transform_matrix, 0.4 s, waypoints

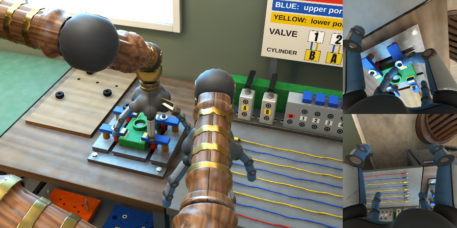R 620 -163 223, 0 0 -100, 0 100 0, 195, tips 0 -110 179, 109 0 179, 0 109 179, -109 0 179. L 594 222 102, -1 1 -100, -33 -94 -1, 21, tips 0 20 162, 121 0 174, 0 -20 163, -121 0 174. Base. Camera 328 -757 952, 25 75 -61, 94 -34 -3
right matrix: -1.000 0.000 -0.003 0.620 0.000 1.000 0.001 -0.163 0.003 0.001 -1.000 0.223; gripper: 0.195; thumb: 0.000 -0.110 0.179; index: 0.109 0.000 0.179; middle: 0.000 0.109 0.179; ring: -0.109 0.000 0.179
left matrix: 0.943 -0.334 -0.007 0.594 -0.334 -0.943 0.009 0.222 -0.009 -0.006 -1.000 0.102; gripper: 0.021; thumb: 0.000 0.020 0.162; index: 0.121 0.000 0.174; middle: 0.000 -0.020 0.163; ring: -0.121 0.000 0.174
base: 0.000 0.000 0.000

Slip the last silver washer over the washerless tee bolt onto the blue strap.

right matrix: -1.000 0.000 -0.001 0.620 0.000 1.000 0.000 -0.163 0.001 0.000 -1.000 0.223
left matrix: 0.943 -0.333 -0.012 0.593 -0.333 -0.943 0.011 0.222 -0.015 -0.006 -1.000 0.088; gripper: 0.006; thumb: 0.000 0.018 0.160; index: 0.121 0.000 0.175; middle: 0.000 -0.015 0.160
